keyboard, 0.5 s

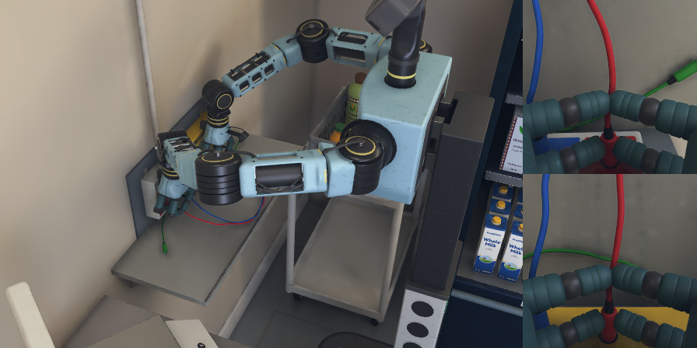R -133 1087 1445, -5 100 2, -39 0 -92, 0, tips 19 -5 109, 19 7 110, -19 10 109, -19 -11 109. L -230 1088 1225, -6 100 3, -44 0 -90, 0, tips 19 6 109, 19 -7 109, -19 -11 108, -19 10 108. Camera 1152, 0 62 79, 100 1 0

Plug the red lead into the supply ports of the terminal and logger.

R> d1 L> d1
